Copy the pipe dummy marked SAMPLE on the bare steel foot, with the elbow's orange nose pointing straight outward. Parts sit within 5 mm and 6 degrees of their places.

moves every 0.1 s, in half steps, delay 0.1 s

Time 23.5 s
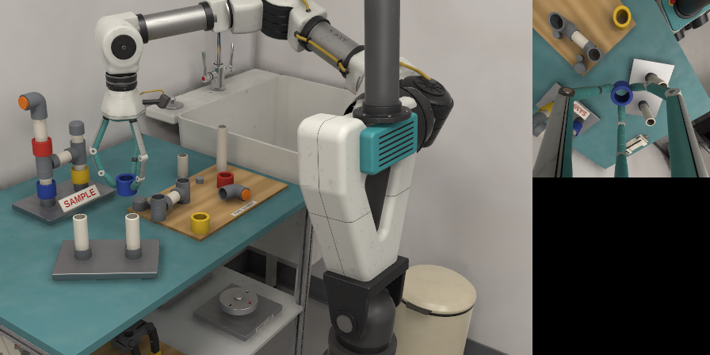C525 R434656566501600500473500404035t500477698i521513699m479513699e513574610

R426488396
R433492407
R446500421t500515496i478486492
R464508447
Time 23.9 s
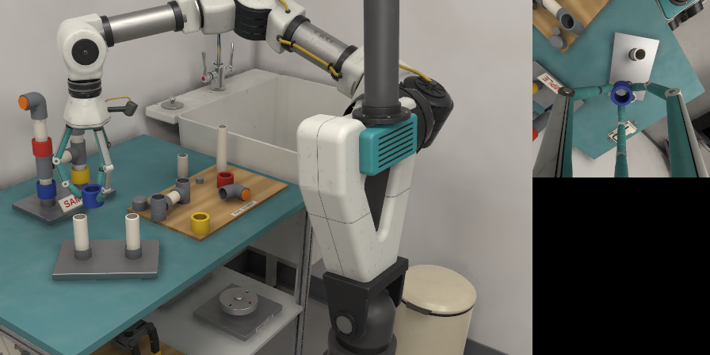C525 R420655548501600500473500404035t500477699i521513699m479513699e497571590

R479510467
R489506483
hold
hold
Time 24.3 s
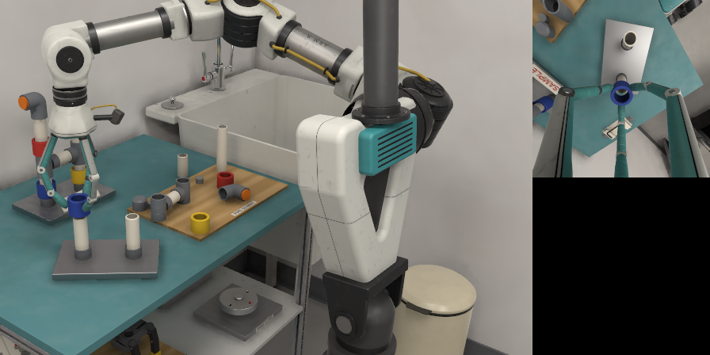C525 R416657544500600500473500404035t500477699i521513699m479513699e494573587

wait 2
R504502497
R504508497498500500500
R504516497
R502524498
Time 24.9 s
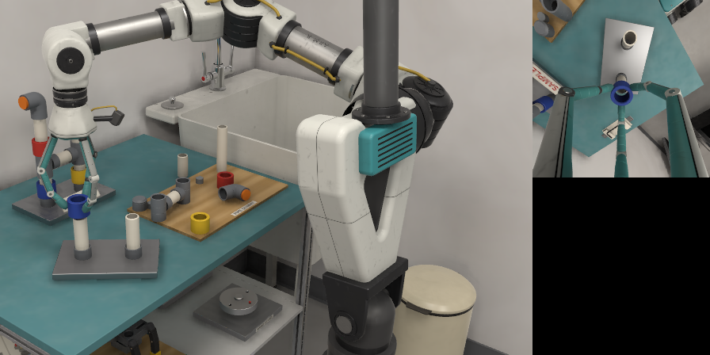C525 R417657543500600499473499404035t500477699i521513699m479513699e494573587

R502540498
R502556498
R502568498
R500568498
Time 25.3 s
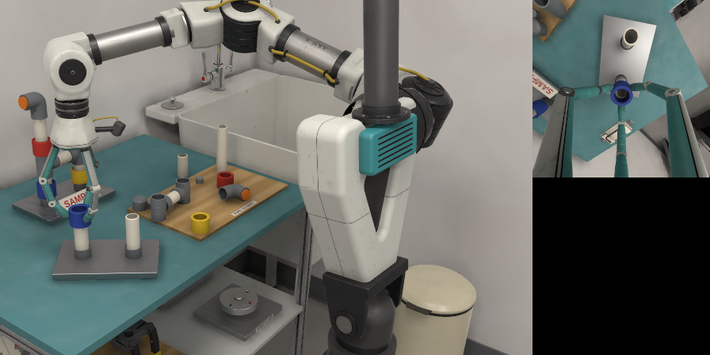C525 R417665544500600499473499404035t500477699i521513699m479513699e493578588

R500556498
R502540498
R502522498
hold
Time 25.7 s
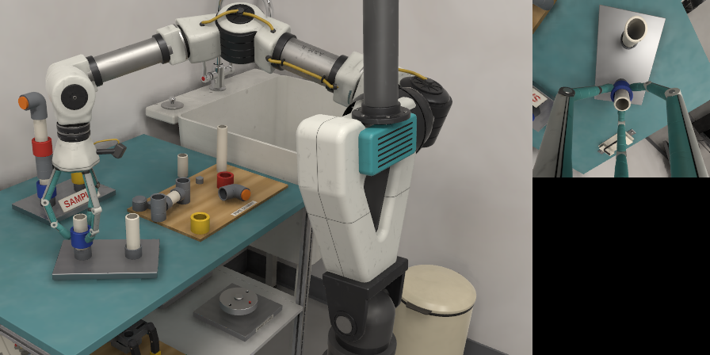C525 R417675544500600499473499404035t500477699i521513699m479513699e492582588

hold
Rt500512497i483490494m516490494
R500496498t500504499i494496498m506497498
R500492498t500499500i501500500m499500500
R500486498t500499500i501501500m499500500
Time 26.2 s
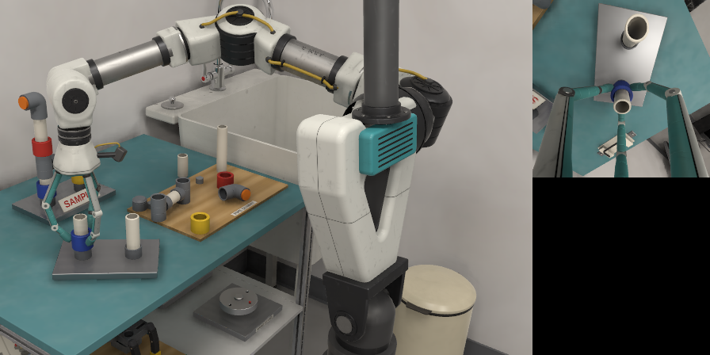C525 R417675544500600499473499404037t500476699i522513699m479513699e492582588

R499464496t500498500i501501500m499501500
R502440498t500498500i502501500m498501500
R507408503t500494500i505502500m495503500
R516394514t500489500i509505500m491505500
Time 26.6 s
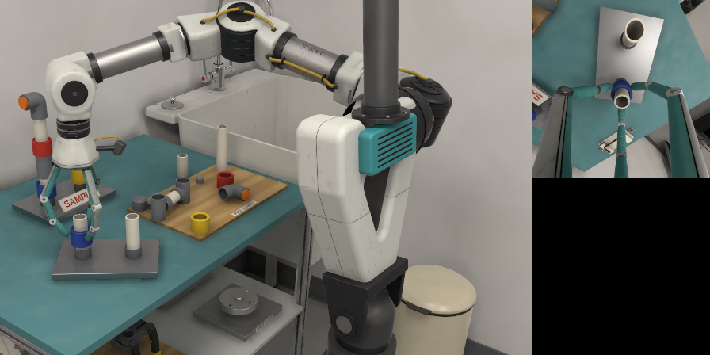C525 R417669544500600499473499404042t500473699i524514699m476514699e494578589

R541412542
R565448571
R582492589
R589518592502500498500t500499501m499500501
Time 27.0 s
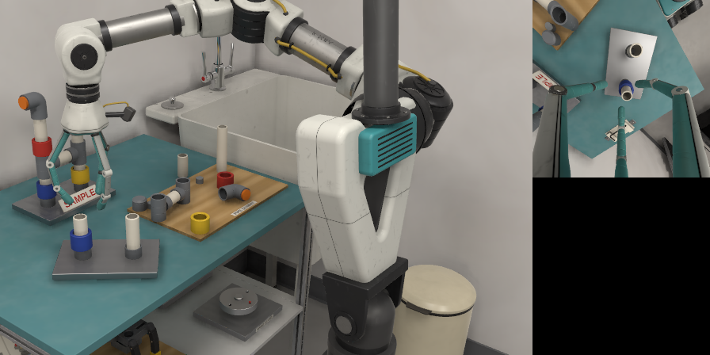C525 R424656552499600499473499404061t500463699i532519699m468519699e504570599

R598534584502500498500
R604538575e587500580
R611540564
R615540553
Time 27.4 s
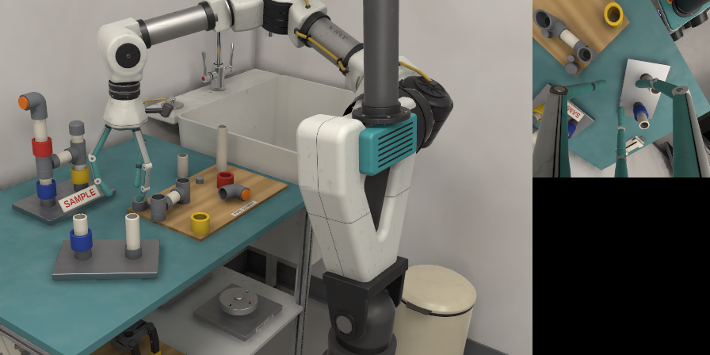C525 R442661567499600499473499404063t500462700i532519699m467519700e519570613

R620542543502500498500
R621540534
R607540526
R588536519
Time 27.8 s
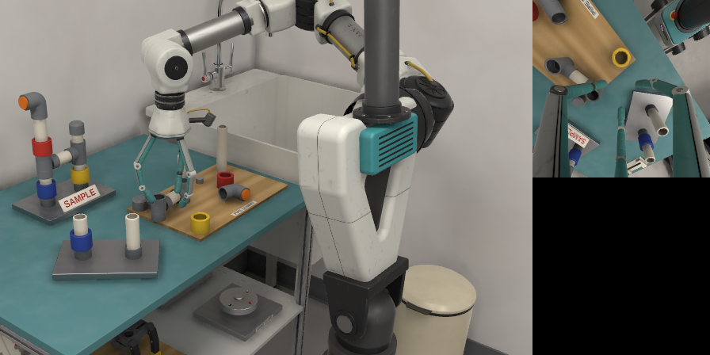C525 R463669575499600500473500404063t500462700i532519699m467519700e536571623

R559532513
R535524507
R514514500
hold
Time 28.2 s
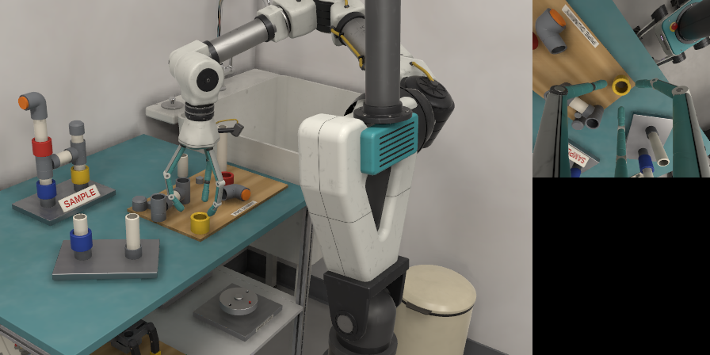C525 R473674577500600500473500404063t500462700i532519699m467519700e541574627

hold
hold
R500520498t500503500i498499501m503498500
R500540498t500509500i493496501m508495500
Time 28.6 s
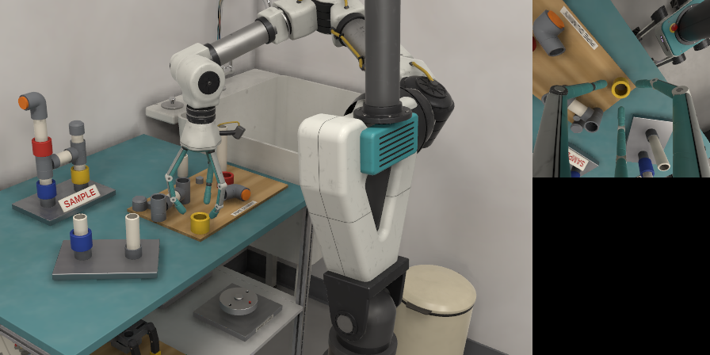C525 R473675577500600500473500404062t500462700i532519699m467519700e541574627

R500546498t500513500i490494500m511494500
R500534498t500512500i489493500m511494500e492514501
R500518498t500505498i493496498m506496498
Rt500511496i486492495m514492495
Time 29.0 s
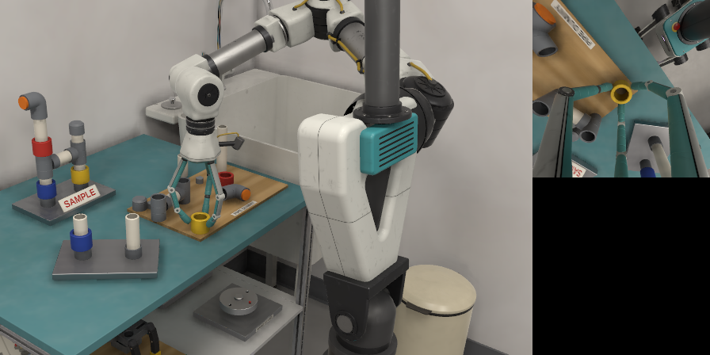C525 R473682578500600500473500404038t500475700i523513700m478513700e539577627

Rt500517494i478487492m521488492
Rt500518495i477487492m523487492
hold
R500496498
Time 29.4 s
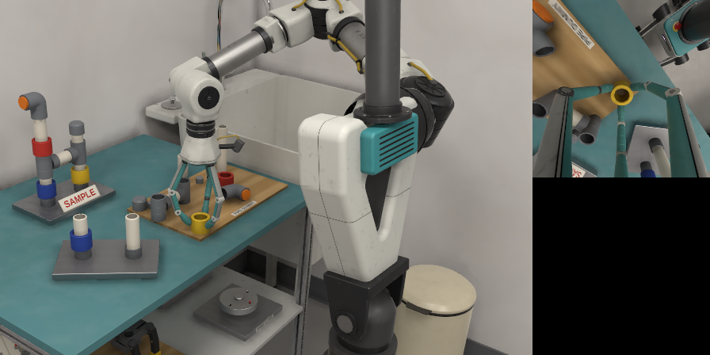C525 R473683578500600500473500404035t500477698i521513699m479512699e539577627

R500478498i478486492
R497452494
R487420482500498500500
R473400466500496500500
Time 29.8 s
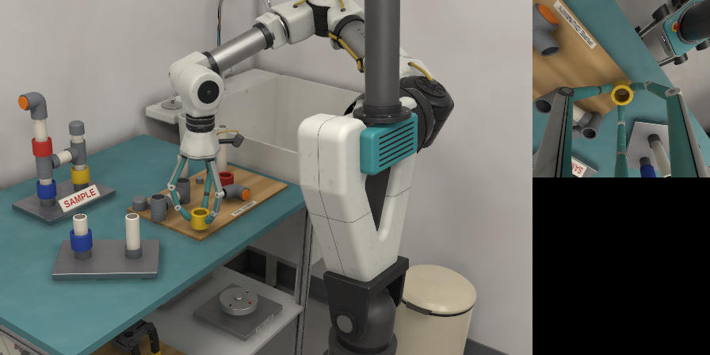C525 R472676577500600500473500404035t500477698i521512699m479512699e540574626

R451402447500494500500
R435414431500494500500
R423432419500494500500
R418444411502494500500e413472434
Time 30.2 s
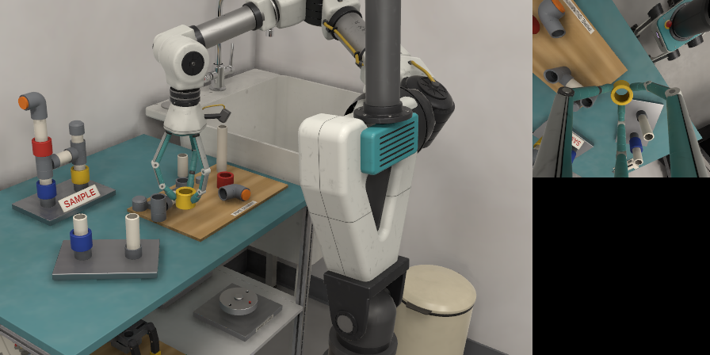C525 R464662569500600500476500403035t500477698i521512699m479512699e534568622

R415454408500494500500e410478427
R415460408500494500500e414486426
R425474418
R437492433500496502500
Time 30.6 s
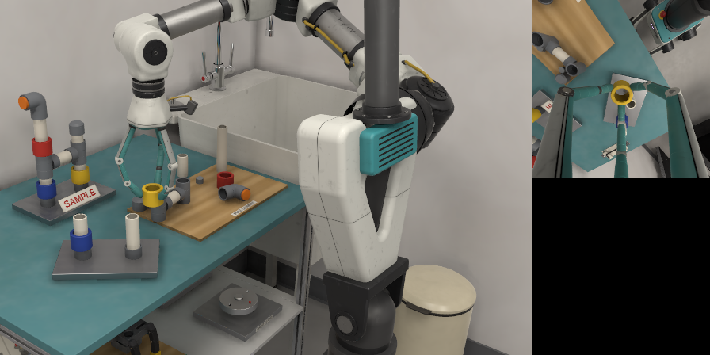C525 R447654552501600500480500402035t500477698i521512699m479512699e515564606

R459506456
R478514475
R493512491
hold
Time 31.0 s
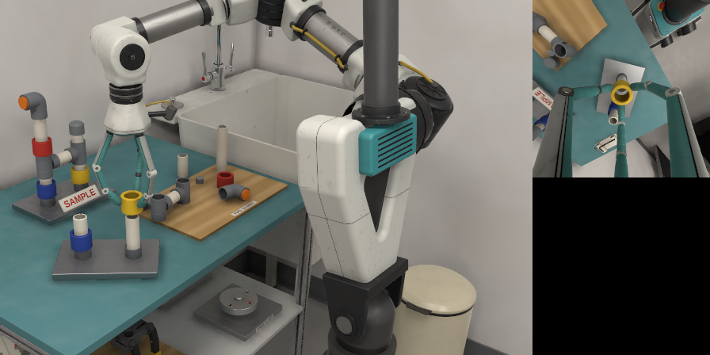C525 R442656546501600500481500402035t500477698i522512699m479512699e509565601

hold
hold
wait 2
R499504494
R501510492498500500500
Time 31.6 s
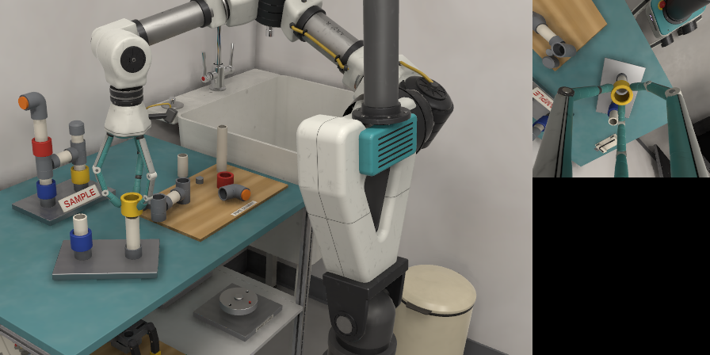C525 R442656546500600500481500402035t500477698i522512699m479512699e509565601

R501518494
R501524496
R500540498
R499556496t500516496i477487492
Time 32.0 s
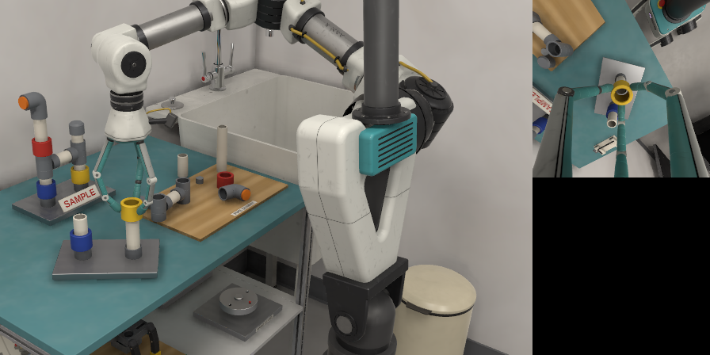C525 R442659546500600499481499402035t500477698i522512699m479512699e508567602

R500568498
R502568498
R502556498
R502540498
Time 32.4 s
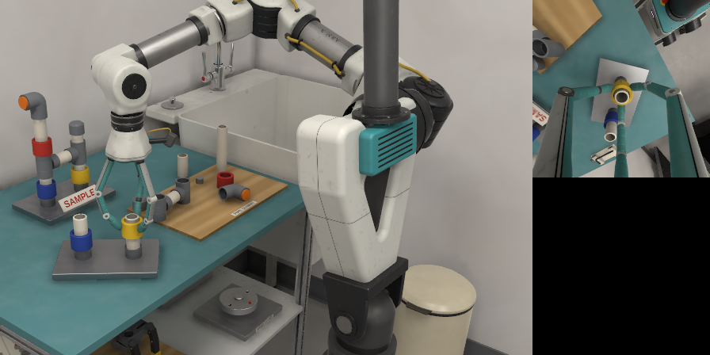C525 R442671546500600499481499402035t500477698i521512699m479512699e505574602

R499522496
hold
hold
Rt500512497i482490494m516490495
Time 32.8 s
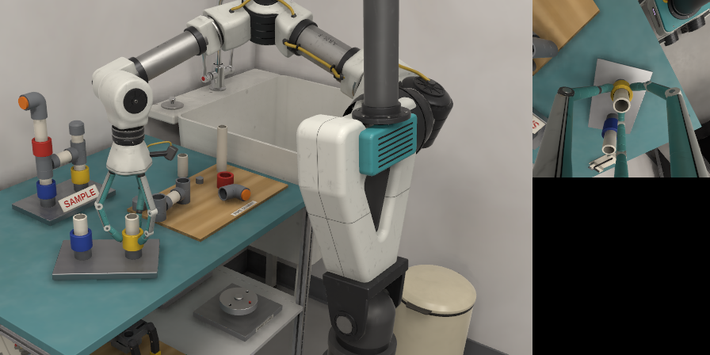C525 R442675546500600499481499402035t500477698i521512699m479512699e505575602

R500496498t500504499i494497498m506497498
R500492498t500499500i501500500m499500500
R500486498t500499500i501501500m499501500
R501466496t500498500i501501500m499501500
R502442498500498500500t500498500i501501500m498501500
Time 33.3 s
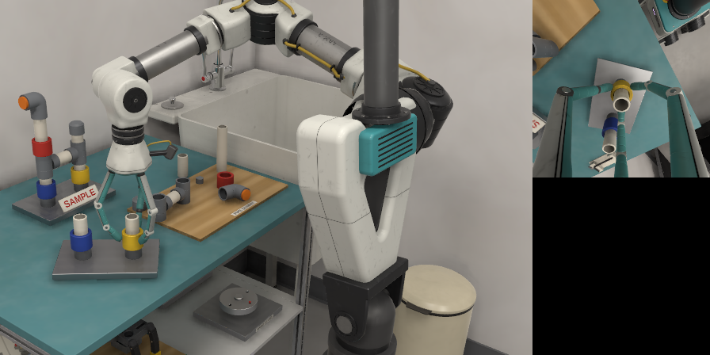C525 R441674546500600499481499402039t500475699i523513699m478513699e505574602

R503422510500490500500t500495500i504503500m495503500
R504414526500480500500t500493500i506503500m494503500
R508436553500468500500
R511466575502460500500m497501500
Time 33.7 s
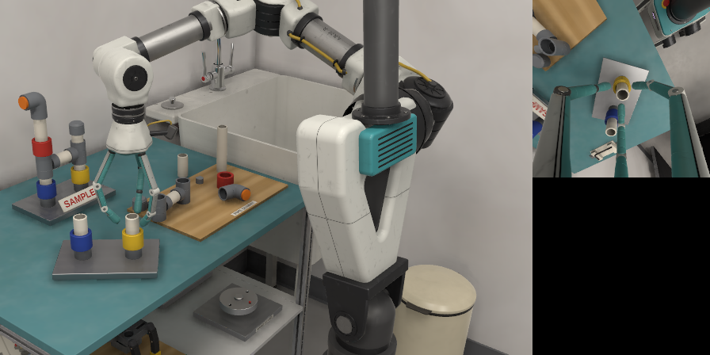C525 R442663547500600499486499401050t500469699i527516699m473516699e509570604

R514496591502456500500t500499500
R514512595502456500500t500499501
R517520597502456500500
R516522595500454500500
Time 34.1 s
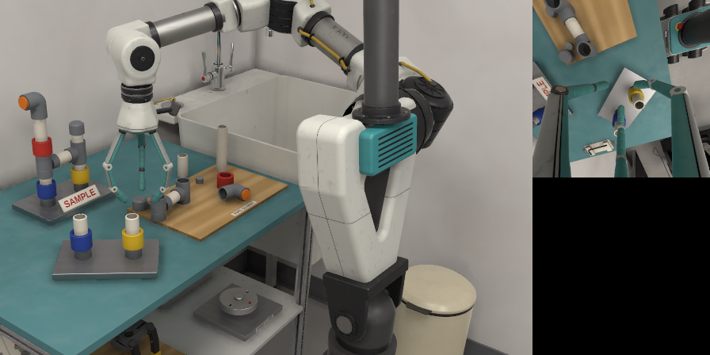C525 R444660562500600500511500401055t500466699i530517699m470517699e517571612

R514526595500454500500e543530542
R514526591502456500500
R512528579502460500500
R509526561502466500500
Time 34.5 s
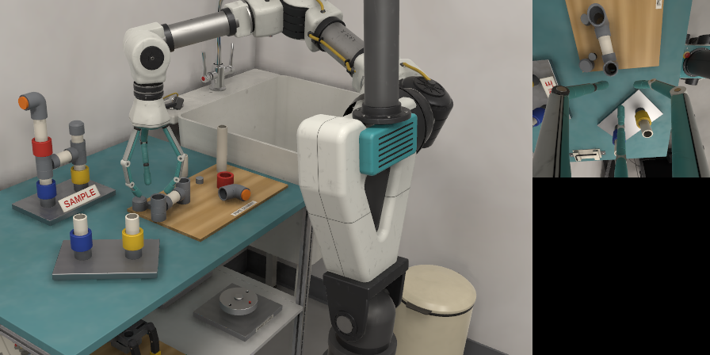C525 R447665581500600499541500409056t500465700i530517699m470517699e527577621

R506522540502476500500
R503518522502484500500
hold
R502502502
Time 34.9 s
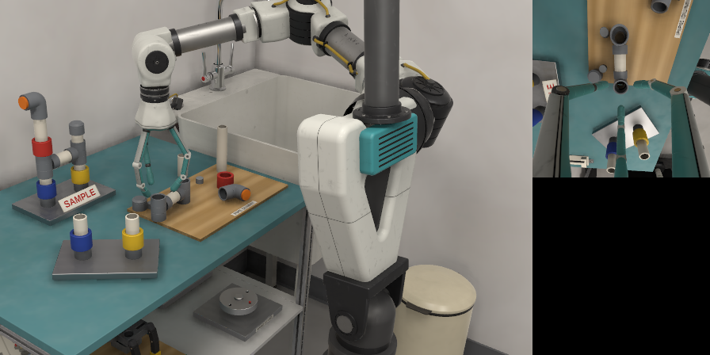C525 R448669588500600500553500415056t500465700i530517699m470517699e528580623

hold
hold
hold
R499522496t500503500i498499501m502499501
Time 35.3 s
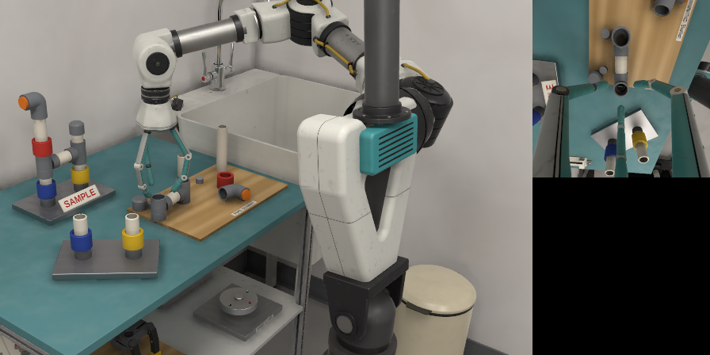C525 R449670589500600500554500416056t500465700i530517699m470517699e529580623

R499542496t500509500i493496501m507496501
R500550498t500512500i490494500m510494500
R500536498t500512500i489494500m511494500
R500518498t500504499i494497498m506497498
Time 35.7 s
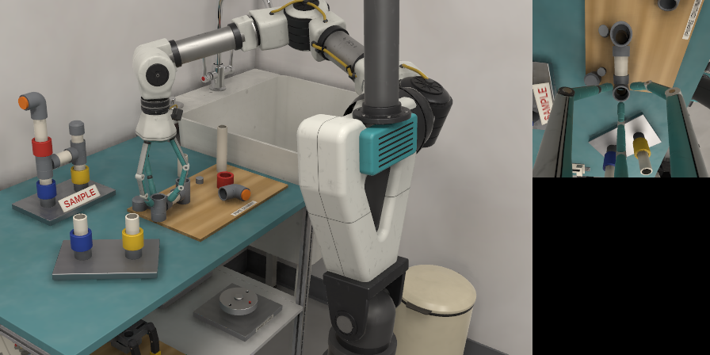C525 R448677589501600500554500416032t500478700i520511700m480511700e528584623

Rt500511496i485492495m515492495
Rt500520492i474485489m525486489
Rt500524491i469483487m530483487
hold
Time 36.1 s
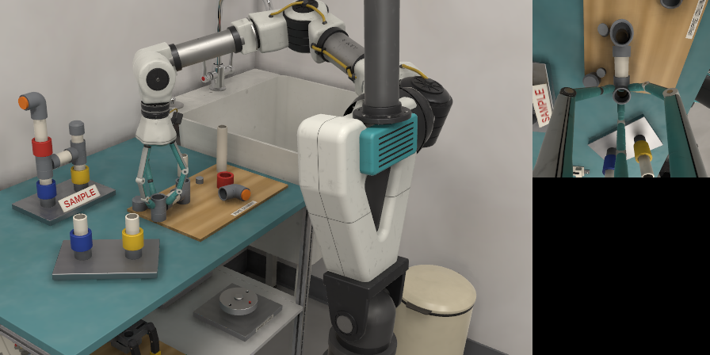C525 R448678589500600500554500416028t500481698i519510699m482510698e527584623

R501496496t500521493i469483487
R499480496500502500500
R497460492500506500500
R486442476500516500500
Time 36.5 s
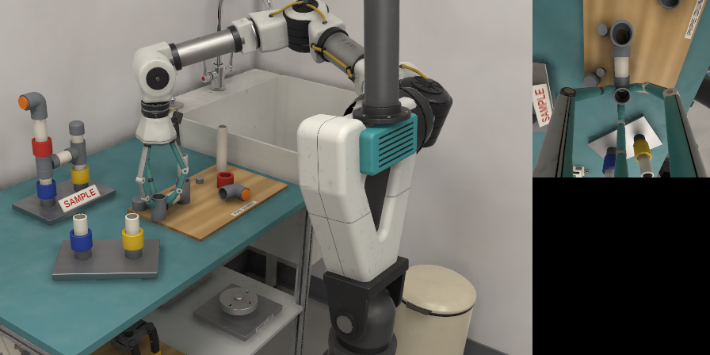C525 R448675589500600500553500415028t500481698i518510699m482510698e528583623

R473436458500528500500
R463440441502538498500
R456448434502542498500e449468455
R455454430502542498500e446468450
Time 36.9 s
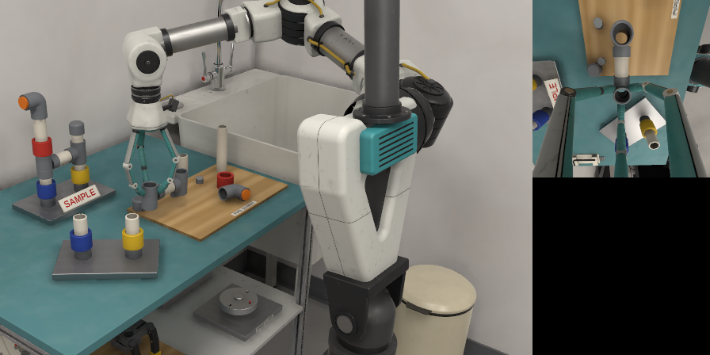C525 R444667582501600500538499408028t500481698i518510699m482510698e524579620

R455458430502542498500
R453458428502542498500
R453460428502542500500
R453460428500542500500
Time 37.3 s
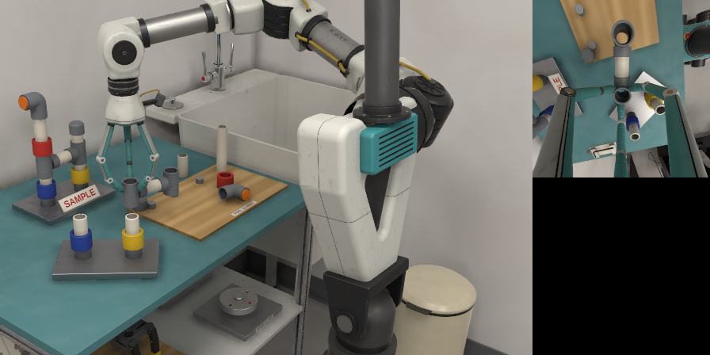C525 R434659569502600500510500401028t500481698i518510699m482510698e511573608

R455460430500542500500i468483486m531485487
R455460428502542500500
R453462428502542498500
R452466426502542498500
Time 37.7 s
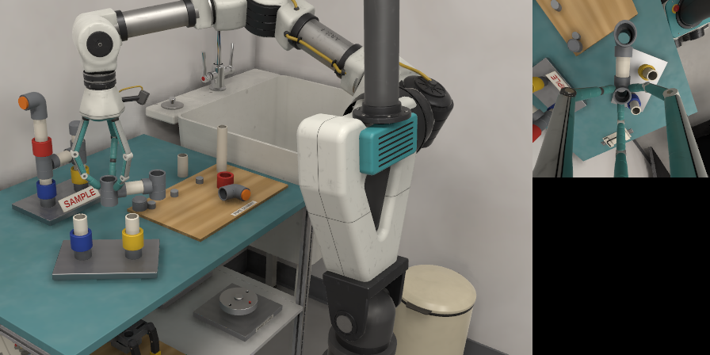C525 R426652557503600500485501401028t500481698i518511699m482510698e503570597

R453472428502540498500
R458484436502536500500
R466498447502530500500
R478508465500522500500i469482486m531486488
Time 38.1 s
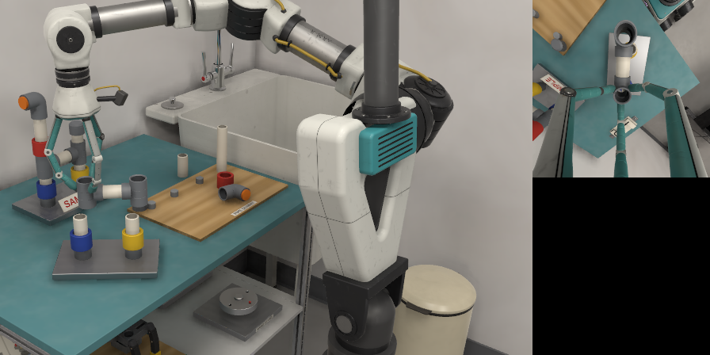C525 R419649546504600500465502406028t500481698i518511699m482510698e496569588

R489512481500514500500
R497508492
hold
hold
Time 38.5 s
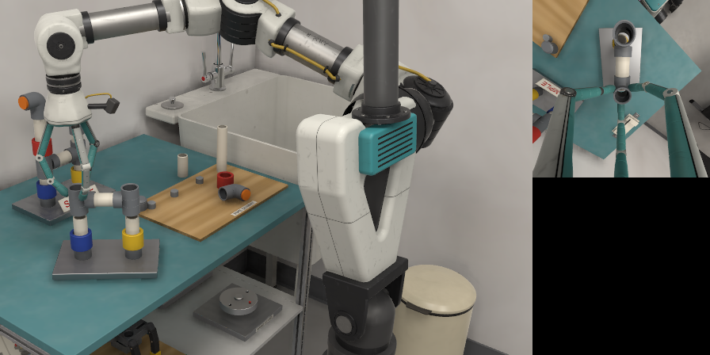C525 R416651543504600500457502410028t500481698i519510699m482510698e494571583

hold
Rt500520494i468482486m531487488
hold
hold
hold
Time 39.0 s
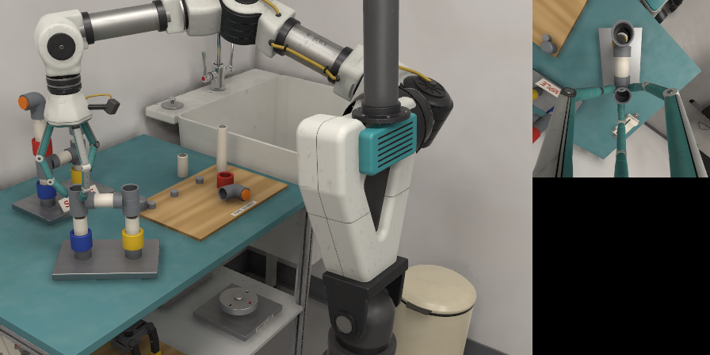C525 R417651543504600500457502410028t500481698i519510699m482511698e494571584

R502498498i466486485m529483487
hold
Ri465487485m529482487
hold
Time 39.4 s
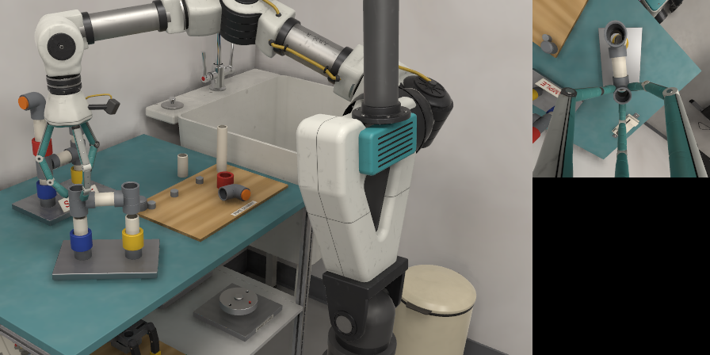C525 R417651543504600500457502410028t500482698i520509699m483512698e494571584

hold
R502498500500508500500
R504500499498516500500
R504504499
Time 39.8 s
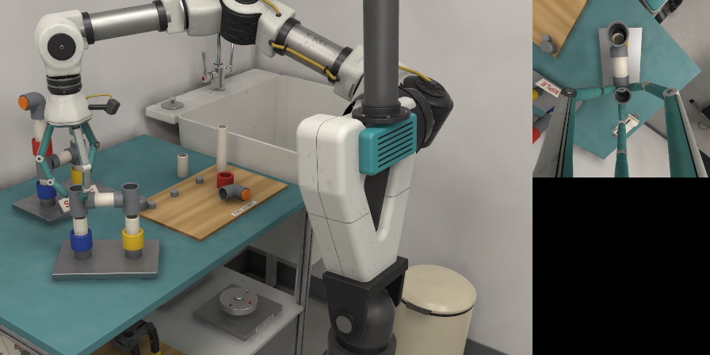C525 R417651543504600500455501411028t500482698i519510699m483512698e494571584

R502510500498508500500i465487485m529482487
R500516498
R500520498
R502522498
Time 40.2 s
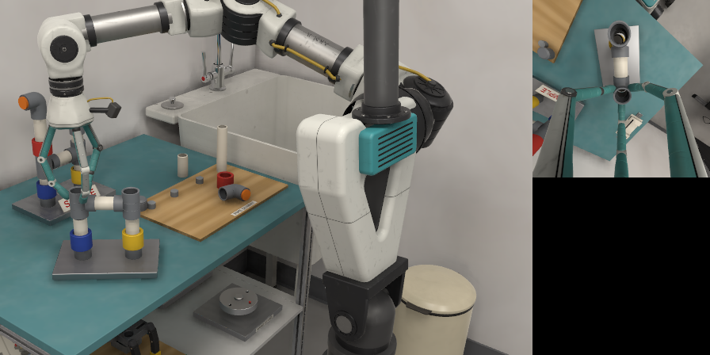C525 R417654544503600498451500413028t500482698i518511699m481511698e494572585

R502522498
R502522498t500519494i468484486m533485487
R502520498i470481486m534488486
R502520498
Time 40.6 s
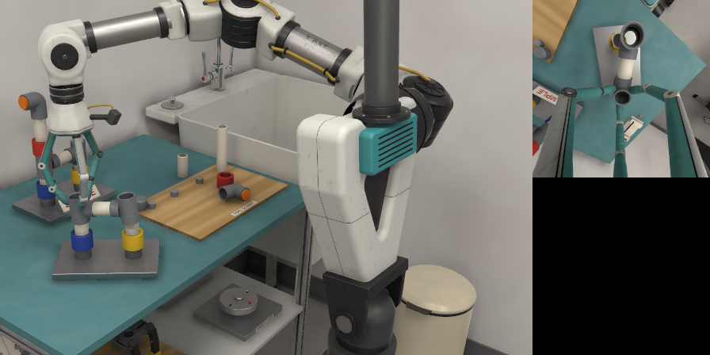C525 R417656544503600498451500413028t500482698i515514698m479509699e494573585

Rt500517495i472480487m535488487
hold
R504516497t500520493i473480488m533484487
hold
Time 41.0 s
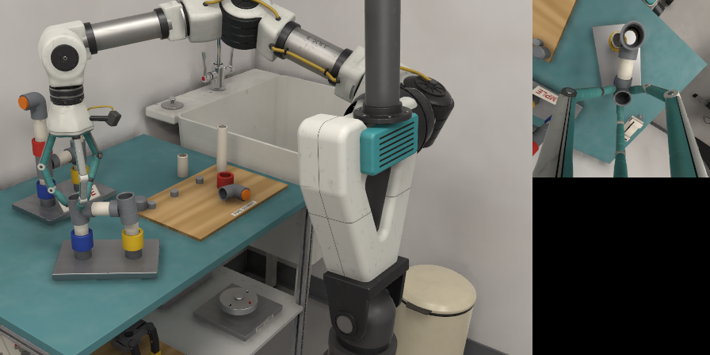C525 R416657544503600498451500413028t500483697i515514698m479509699e493574585

R504514497
R504506497
R504496497
R504488497502496498500
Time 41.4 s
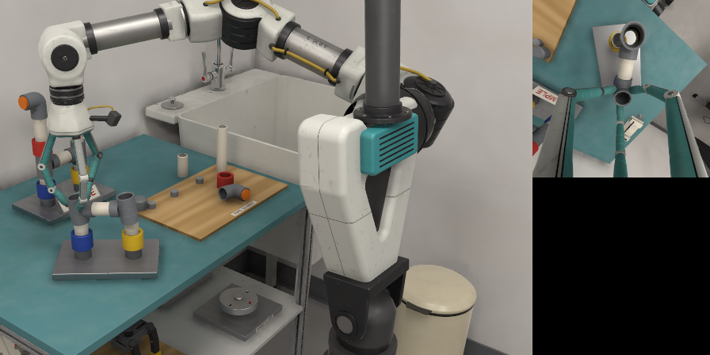C525 R417656544503600498451500413027t500483697i515514698m479509699e493573585

R504480497500490498500
R503474495500486500500
R501474496500484500500
R502482498500488500500
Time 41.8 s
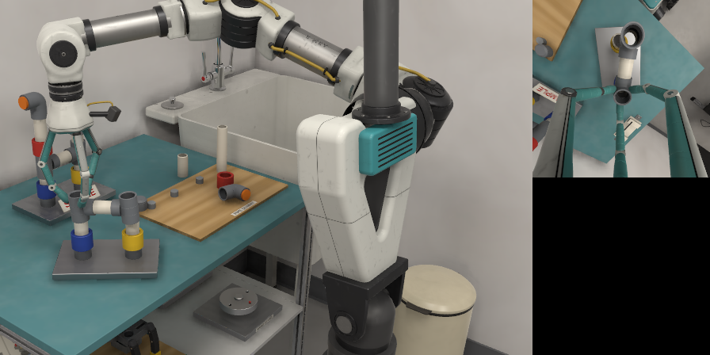C525 R417654544504600498455500411027t500483697i516513698m479509699e494573585

R502488498500490500500
hold
hold
hold
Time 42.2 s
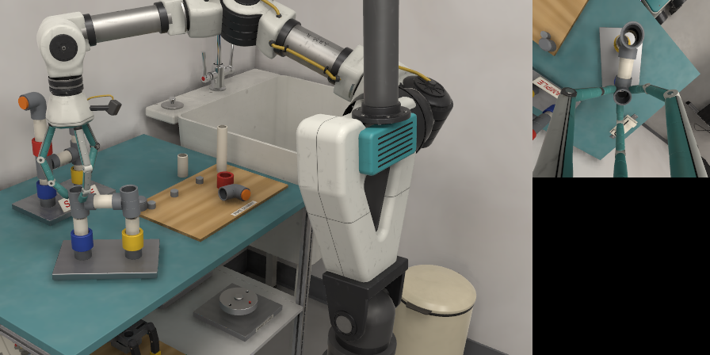C525 R417652544504600498461500408027t500483697i516513698m479509699e494572585

hold
R502498498498494502500
R504498497497486507500
R506498499495482509500
R504498499495482509500
